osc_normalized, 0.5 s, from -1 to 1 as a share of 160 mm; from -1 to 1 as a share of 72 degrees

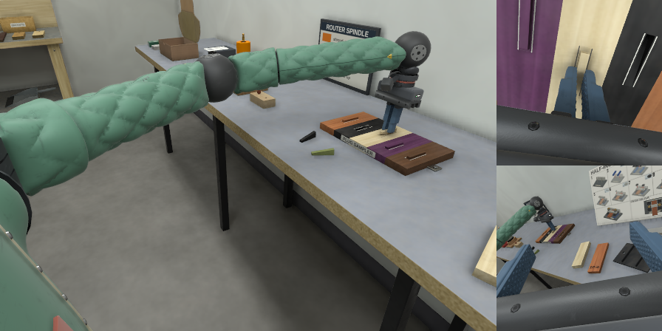R 535 -502 1114, 82 57 -7, 53 -80 -28, 110. L 998 224 860, -8 1 -100, 7 100 0, 8. Base. Camera 203 -282 1245, 46 73 -51, 84 -54 -1

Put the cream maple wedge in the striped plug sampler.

[0.012, 0.001, -0.006, 0.000, 0.000, 0.000, -1.00, 0.000, 0.001, 0.075, 0.001, 0.003, 0.000, 0.60, 0.000, 0.000, 0.000]
